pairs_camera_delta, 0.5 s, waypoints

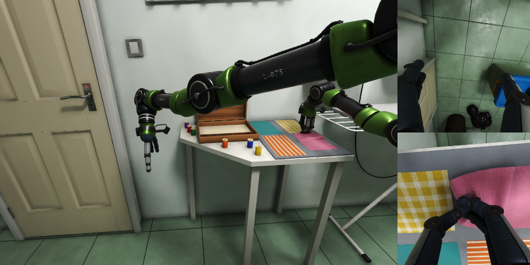R 556 -5 989, 4 92 38, 7 38 -92, 0, tips 0 3 143, 12 1 146, -12 -1 145. L -191 103 761, 4 92 38, 7 38 -92, 126, tips 0 75 145, 12 -74 147, -12 -74 147. Base. Camera 1200, -4 -92 -39

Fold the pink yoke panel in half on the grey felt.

R: position x=-1 y=-14 z=-8 rotation rx=+1.5 ry=-0.1 rz=+0.2 thumb thumb_x=+0 thumb_y=+22 thumb_z=-17 index index_x=+0 index_y=-22 index_z=-13 middle middle_x=+0 middle_y=-18 middle_z=-11 | L: position x=+0 y=+0 z=+0 | base forward=+0 left=+0 turn_left=+0.0
